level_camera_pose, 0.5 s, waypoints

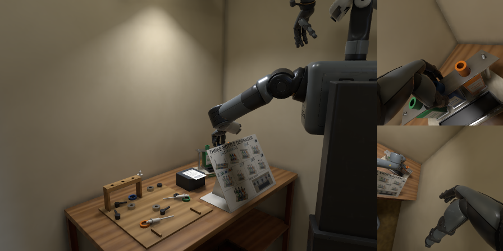R 540 -108 1251, 36 92 -18, -11 23 97, 96, tips 17 -13 122, 29 106 123, 6 107 125, -18 107 121. L 187 500 1551, -1 100 0, 35 1 -94, 44, tips 17 -17 124, 26 -78 125, 6 -78 124, -14 -43 56. Base. Camera 653, 0 23 97, 100 1 0
R635473563536592482489523597096t500500500i500500500m500500500r500500500 L547625638499600500535501406044t500500500i500500500m500500500r500500500 B500500500

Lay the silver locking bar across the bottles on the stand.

L547623638498600500535501406058t500508500i500495500m500495500r500503505
